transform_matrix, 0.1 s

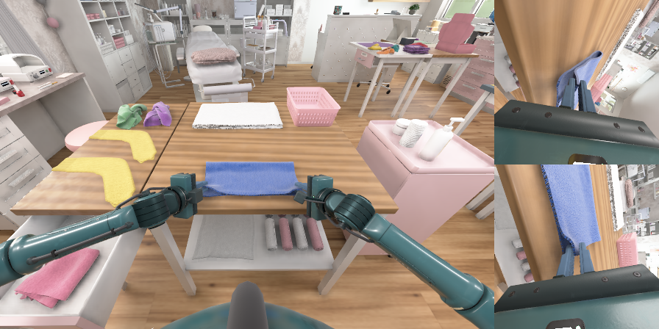R 535 -162 829, 81 30 -51, 53 2 85, 11. L 536 136 835, 81 -31 -50, 54 2 84, 9. Base. Head 0 40. Camera 114 0 1279, 77 0 -64, 0 -100 0
right matrix: -0.263 0.530 0.806 0.535 0.954 0.016 0.301 -0.162 0.146 0.848 -0.509 0.829; gripper: 0.011
left matrix: 0.252 0.535 0.806 0.536 0.951 0.019 -0.309 0.136 -0.181 0.844 -0.504 0.835; gripper: 0.009
base: 0.000 0.000 0.000
head: 0.002 0.700

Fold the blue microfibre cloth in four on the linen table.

right matrix: -0.264 0.529 0.806 0.535 0.953 0.017 0.302 -0.162 0.146 0.848 -0.509 0.829; gripper: 0.019
left matrix: 0.252 0.533 0.808 0.536 0.951 0.019 -0.309 0.136 -0.180 0.846 -0.502 0.835; gripper: 0.020
